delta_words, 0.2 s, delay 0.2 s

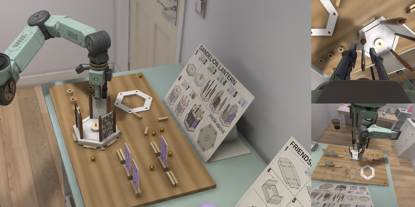R -165 920 1298, 0 100 0, -15 0 -99, 36. Base. Camera 1054, 3 58 81, 100 -5 0

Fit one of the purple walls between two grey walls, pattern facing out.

R right 10 up 55 near 25 ccw 10
